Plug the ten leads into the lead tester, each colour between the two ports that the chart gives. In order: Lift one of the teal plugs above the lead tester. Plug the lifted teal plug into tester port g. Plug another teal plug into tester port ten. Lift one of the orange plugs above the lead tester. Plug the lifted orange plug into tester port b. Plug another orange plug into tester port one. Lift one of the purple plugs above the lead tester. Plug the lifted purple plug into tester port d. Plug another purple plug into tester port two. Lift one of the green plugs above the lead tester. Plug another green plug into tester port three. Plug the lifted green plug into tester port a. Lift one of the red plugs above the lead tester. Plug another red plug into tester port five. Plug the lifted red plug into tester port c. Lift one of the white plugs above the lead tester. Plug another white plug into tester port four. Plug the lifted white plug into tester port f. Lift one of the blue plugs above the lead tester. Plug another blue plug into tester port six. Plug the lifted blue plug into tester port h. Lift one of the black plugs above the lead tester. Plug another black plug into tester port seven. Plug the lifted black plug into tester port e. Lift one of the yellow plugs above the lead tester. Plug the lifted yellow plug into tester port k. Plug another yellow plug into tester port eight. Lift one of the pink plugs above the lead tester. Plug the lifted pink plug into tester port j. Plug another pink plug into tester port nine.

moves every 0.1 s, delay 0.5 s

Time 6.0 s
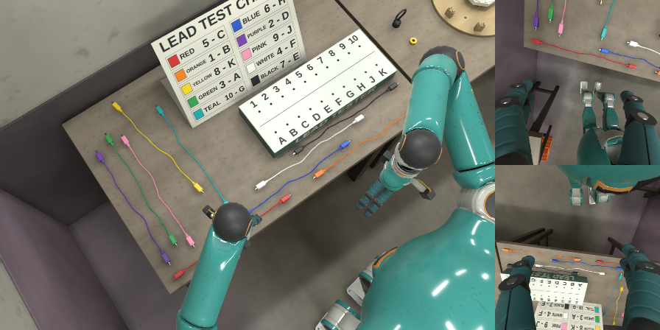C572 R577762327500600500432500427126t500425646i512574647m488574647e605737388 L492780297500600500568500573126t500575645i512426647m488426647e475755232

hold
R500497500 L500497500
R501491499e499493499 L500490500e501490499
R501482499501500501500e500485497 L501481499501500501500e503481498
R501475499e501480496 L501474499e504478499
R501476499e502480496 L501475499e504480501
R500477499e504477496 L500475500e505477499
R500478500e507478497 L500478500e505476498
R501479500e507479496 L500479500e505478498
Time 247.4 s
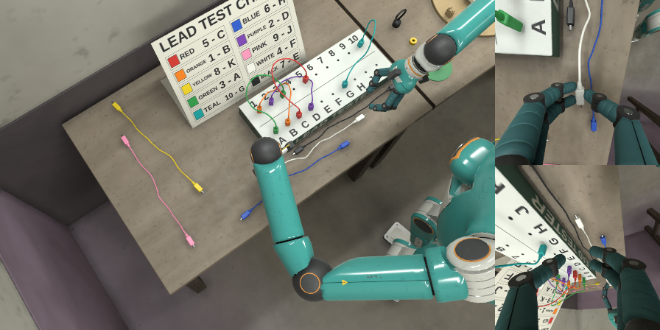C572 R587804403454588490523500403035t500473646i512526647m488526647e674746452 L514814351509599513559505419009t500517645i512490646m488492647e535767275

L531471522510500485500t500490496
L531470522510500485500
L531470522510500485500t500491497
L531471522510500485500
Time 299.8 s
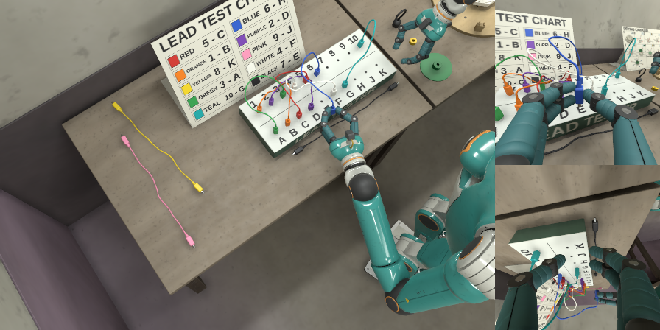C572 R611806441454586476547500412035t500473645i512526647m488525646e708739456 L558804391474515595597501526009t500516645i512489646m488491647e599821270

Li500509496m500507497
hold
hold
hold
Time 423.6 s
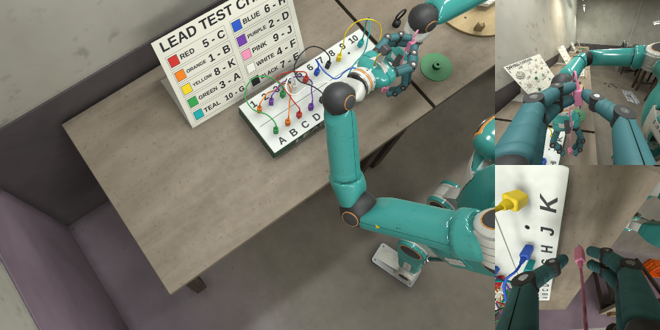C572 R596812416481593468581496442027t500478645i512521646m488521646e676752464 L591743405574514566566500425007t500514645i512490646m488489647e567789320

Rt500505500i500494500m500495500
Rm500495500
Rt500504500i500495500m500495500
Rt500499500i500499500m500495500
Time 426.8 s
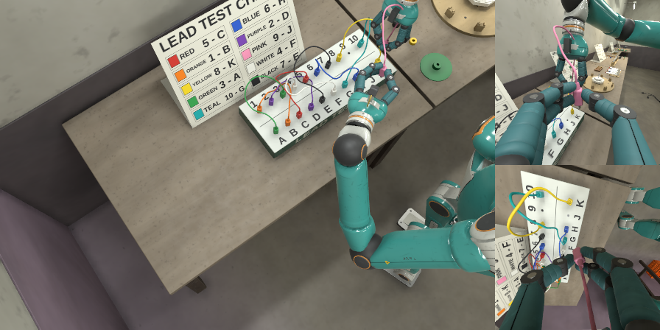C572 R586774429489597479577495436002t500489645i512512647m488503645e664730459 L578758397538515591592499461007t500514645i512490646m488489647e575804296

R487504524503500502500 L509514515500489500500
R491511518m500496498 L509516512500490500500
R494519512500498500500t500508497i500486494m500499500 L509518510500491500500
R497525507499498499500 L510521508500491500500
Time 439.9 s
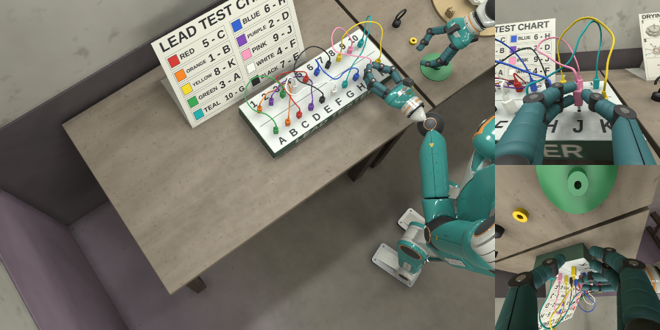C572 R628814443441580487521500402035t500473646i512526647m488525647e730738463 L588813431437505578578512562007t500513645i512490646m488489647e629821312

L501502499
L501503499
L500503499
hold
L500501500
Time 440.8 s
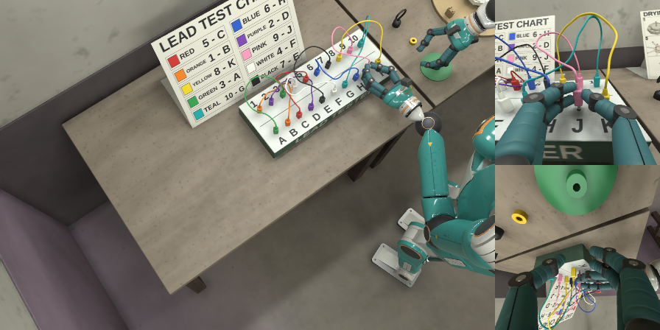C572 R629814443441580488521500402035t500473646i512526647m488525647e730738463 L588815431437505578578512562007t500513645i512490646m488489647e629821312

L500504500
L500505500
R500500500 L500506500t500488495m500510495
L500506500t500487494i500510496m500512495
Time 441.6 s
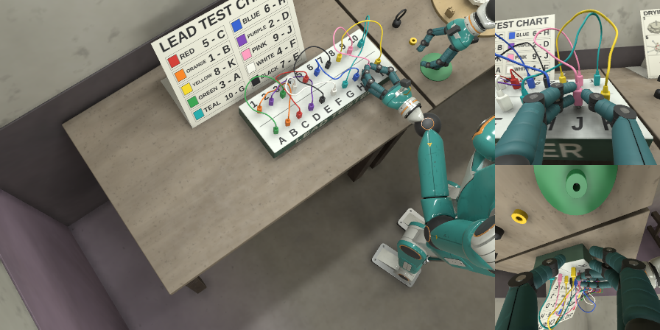C572 R629814443441580488521500402035t500473646i512526647m488525647e730738463 L588816431437505578578512562007t500513645i512490646m488489647e629821312

L500510500
L500509500
hold
L499509500
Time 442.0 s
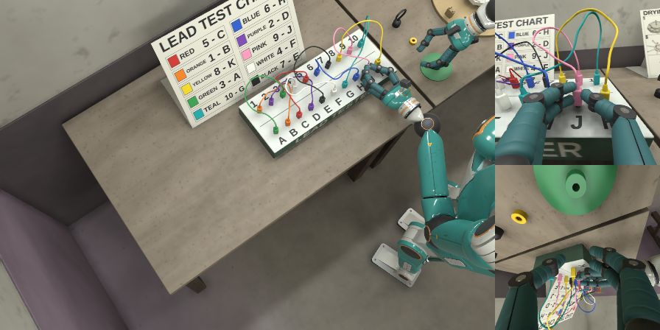C572 R629814442441580488521500402035t500473646i512526647m488525647e730738463 L588817432437504578578512562006t500513644i512490646m488489647e629821312

hold
hold
L499507500
L499504500
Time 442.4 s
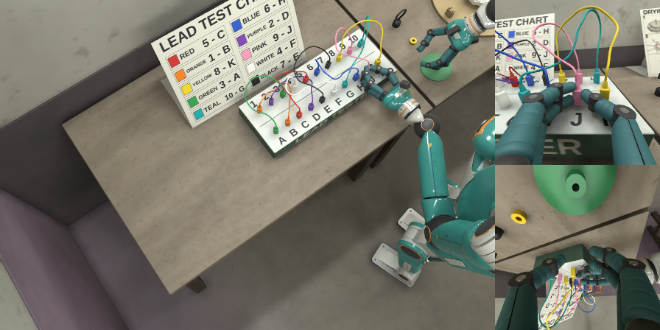C572 R629814442441580488521500402035t500473646i512526647m488525647e730738463 L588818432437504578578512562006t500512644i512490646m488489647e630821312

L499500500
L500497500
L500497501
L500497501t500488495i500510496m500512495
L500497500t500487494i500511496m500513495
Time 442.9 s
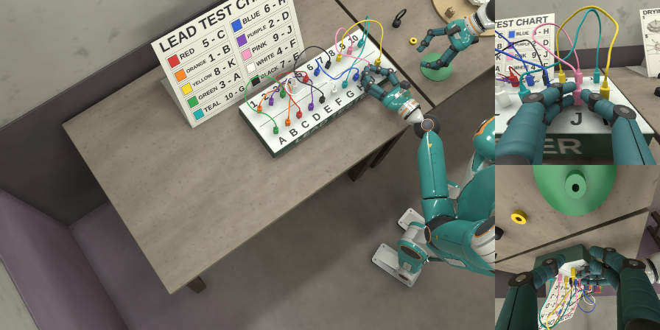C572 R629814442441580488521500402035t500473646i512526647m488525647e730738463 L588818431438504578578512562006t500512644i512490646m488489647e630821312

Lt500486494i500512496
hold
L500499500
L501501500i500511495
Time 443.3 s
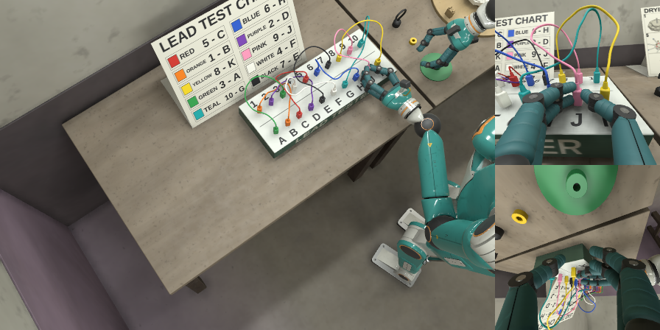C572 R629814443441580488521500402035t500473646i512526647m488525647e730738463 L588818431437506578578512562006t500513644i512490646m488489647e630822312

Lt500490496i500506497m500508496
Lt500499499i500498499m500500499
L500501500t500505500i500492500m500494499
Lt500506501i500491501m500493500
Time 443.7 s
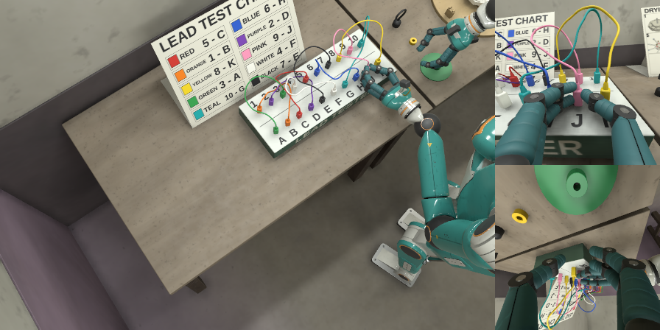C572 R628814443441580488521500402035t500473646i512526647m488525647e730738463 L588817431437506578578512562006t500513645i512491646m488489647e630822312

Lt500506501i500492501m500494500
Lt500503500i500497500m500497500
Lt500501500i500499500
L500501499
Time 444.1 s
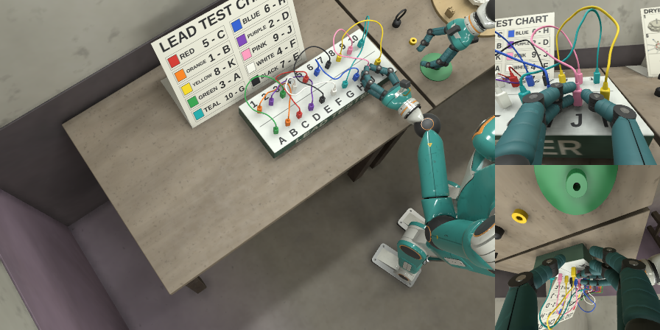C572 R628814443441580488521500402035t500473646i512526647m488525647e730738463 L588817432437505578578512562009t500514645i512489646m488487647e630821312

L503500497
L506499493
L511497487e505503487
L515496480t500501500i500499500m500499500e508504481
L516495474e511504476
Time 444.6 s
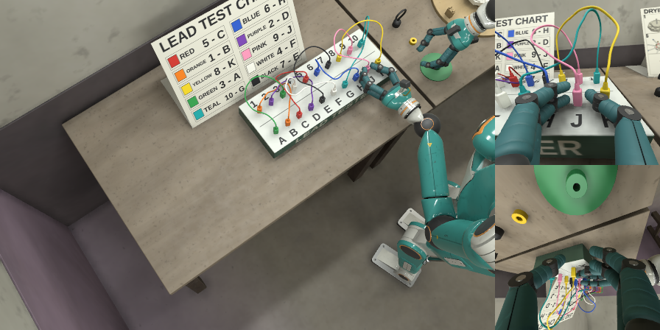C572 R629814443441580488521500402035t500473646i512526647m488525647e730738463 L588817432437505578578512562021t500520645i512482646m488482646e630821312

L512494471501500499500t500504500i500496500m500496500e510503472
L504494468502500498500t500509500i500491500m500491500e505503469
L496495466502500498500t500504500i500496500m500496500e501502467
L490495465502500497500t500510500i500490500m500490500e497501466
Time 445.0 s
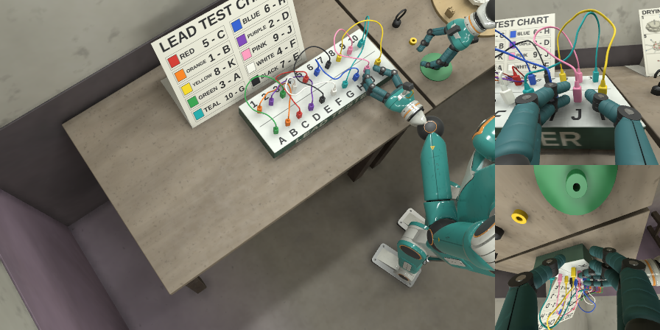C572 R629814443441580487521500402035t500473646i512526647m488525647e730738463 L590817428437505578578512562021t500520645i512482646m488482646e632822309

L486494466503500497500t500504500i500496500m500496500e493499467
L482496468502500498500t500511500i500489500m500489500e490498468
L478497469502500498500t500503500i500496500m500496500e487497470
L476497470502500498500t500510500i500490500m500490500e485496470
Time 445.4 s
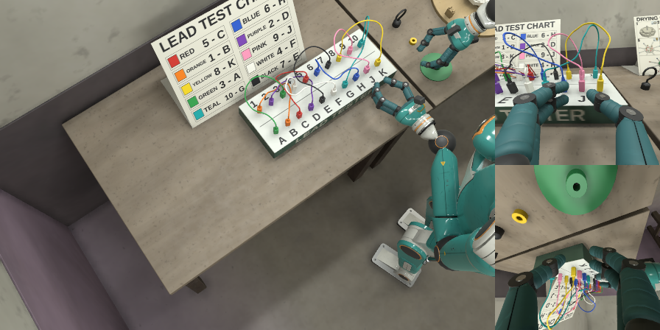C572 R629814443441580488521500402035t500473646i512526647m488525647e730738463 L595815418438506578578510562026t500522645i512479647m488479646e635824297

L477497472502500498500t500503500i500496500m500496500e485495471
L480497476t500511500i500489500m500489500
L484499481501500499500t500503500i500496500m500496500
L490499487t500510500i500490500m500490500
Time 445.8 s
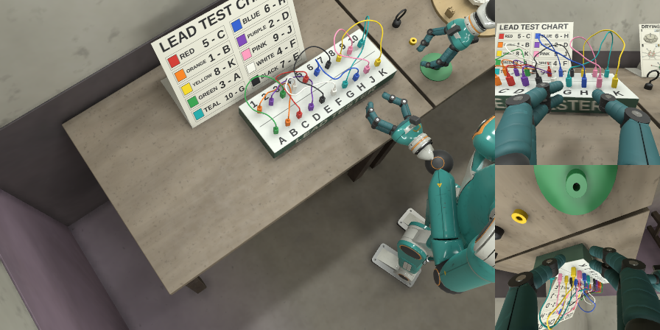C572 R629814443441580488521500402035t500473646i512526647m488525647e730738463 L590812401438506578579505562045t500532646i512470647m488470646e633823282

L494499492t500516500i500484500m500484500
Lt500524500i500477500m500479500
L499500499t500527499i500478500m500478500
Lt500515500m500486500
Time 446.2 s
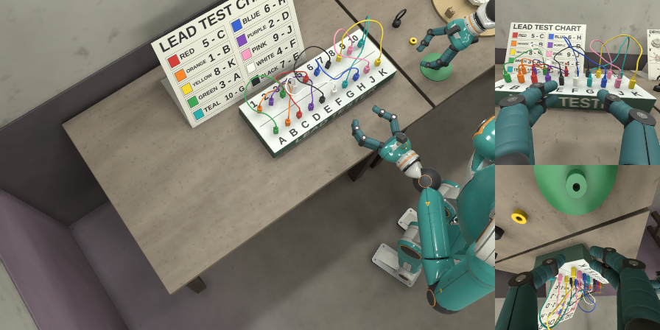C572 R629814443441580488521500402035t500473646i512526647m488525647e730738463 L581811389439505579579501561061t500540646i512461647m488462647e627821270

Li500489499m500490500
Lt500504499m500494499
Lt500503500m500496500
Lm500498500
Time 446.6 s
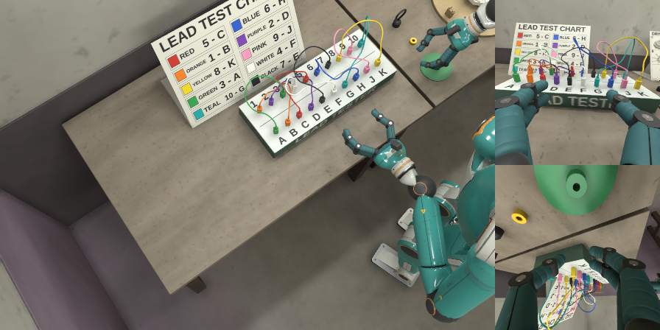C572 R629814443441580488521500402035t500473646i512526647m488525647e730738463 L578811385439505579579500561096t500557646i512444647m488445647e625820266

R500499500t500496500i500503500m500504500
R501497499 Lt500499500
R503494498t500495500i500505500m500506500
R505490497t500490500i500511500m500511500
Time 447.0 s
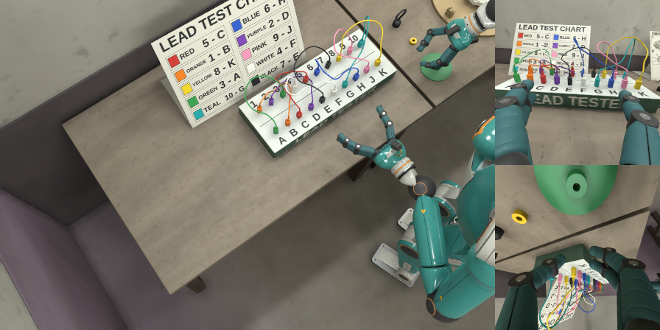C572 R629814443441580488521500402035t500473646i512526647m488525647e730738463 L577811385439505579579500561126t500573646i512427646m488428647e625820266

R507486496t500495500i500506500m500505500
R509483495t500489500i500511500m500511500
R509482494t500496500i500504500m500504500
R510481494t500489500i500511500m500511500
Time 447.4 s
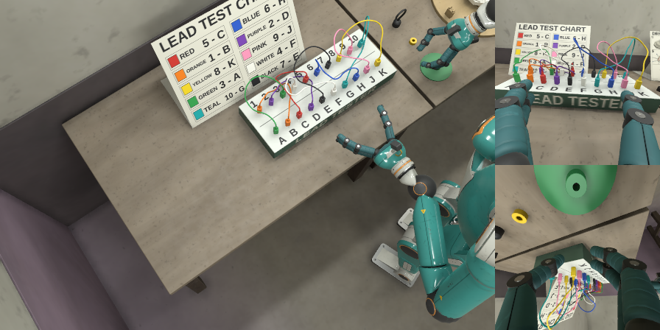C572 R629814443441580488521500402038t500472646i512527647m488527647e731737463 L578811385439505579579500561126t500576646i512426646m488426647e625820266

R510482495t500496500i500505500m500505500
R508485495t500488500i500512500m500512500
R506490496t500495499i500505499m500505499
R504493497t500488499i500512499m500512499
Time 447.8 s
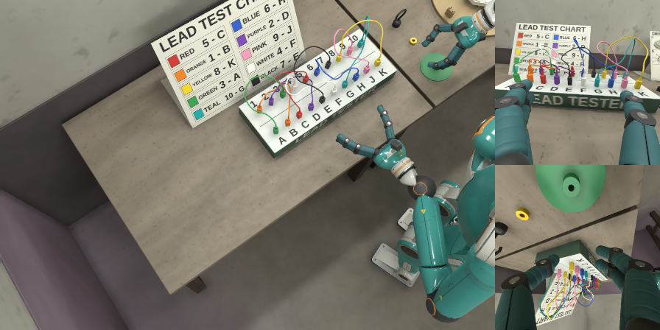C572 R632808441441580488521500402056t500463646i512536647m488536647e734732461 L578811385439505579579500561126t500575646i512426646m488426647e625820266

R502496499t500485500i500517500m500517500
R501498500t500476500i500524500m500523500
Rt500485501m500517500
hold
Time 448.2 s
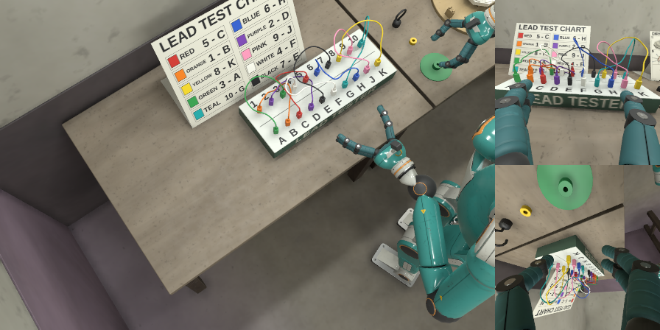C572 R636801439441580488521500402075t500454646i512545647m488546647e738725458 L578811385439505579579500561126t500575646i512426646m488426647e625820266

Rt500495499
Rt500497499
hold
hold
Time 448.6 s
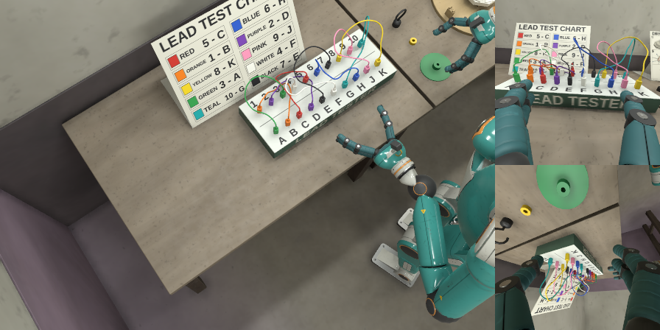C572 R637798438441580488521500402113t500435646i512565647m488565647e739722457 L578811385439505579579500561126t500575646i512426646m488426647e625820266

hold
hold
hold
hold
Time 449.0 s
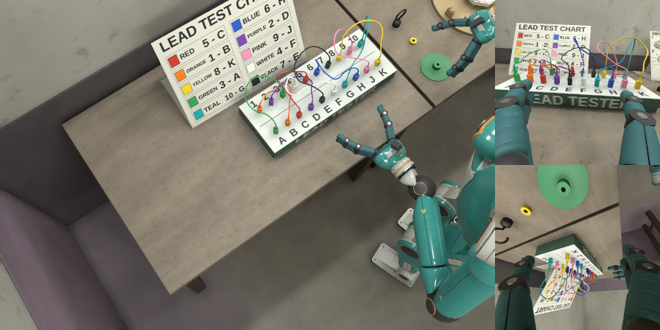C572 R637798438441580488521500402126t500424646i512574647m488574647e739722457 L578811385439505579579500561126t500575646i512426646m488426647e625820266

hold
hold
hold
hold
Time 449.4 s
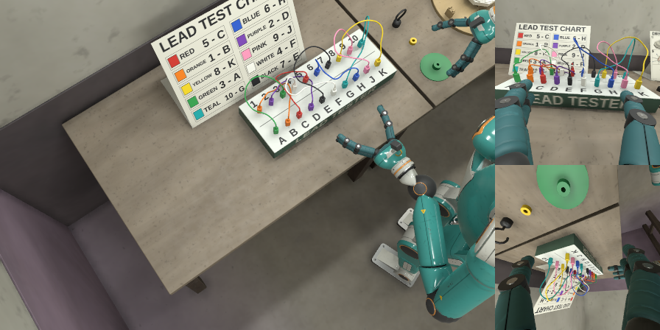C572 R637798438441580488521500402126t500425645i512574647m488574647e739722457 L578811385439505579579500561126t500575646i512426646m488426647e625820266

hold
hold
hold
hold
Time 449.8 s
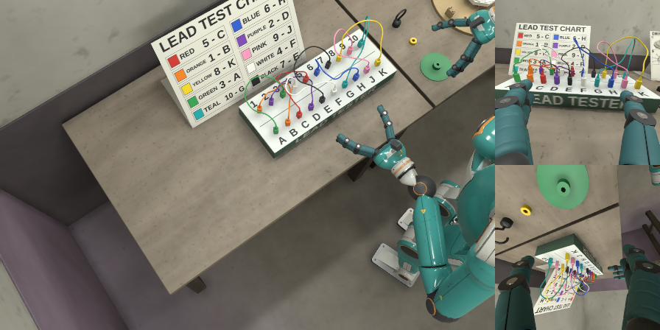C572 R637798438441580488521500402126t500425645i512574647m488574647e739722457 L578811385439505579579500561126t500575646i512426646m488426647e625820266

done
